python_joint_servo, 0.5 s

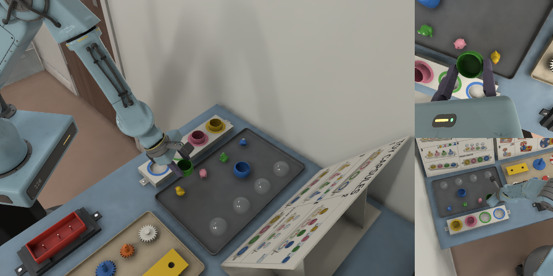R joints -13 38 -14 119 -29 -8 -137, 597 6 79, 50 -6 -87, -11 -99 0, 48. Torso joints 513. Base. Camera 755 -503 742, -11 69 -71, 99 15 -1
arm.servo_j([-0.229, 0.661, -0.249, 2.077, -0.501, -0.136, -2.383])
arm.gripper.move(0.048)
torso.move(0.513)
base.move(0.000, 0.000, 0.000)

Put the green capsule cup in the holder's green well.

arm.servo_j([-0.499, 0.643, -0.354, 2.202, -0.415, -0.250, -2.370])
arm.gripper.move(0.043)
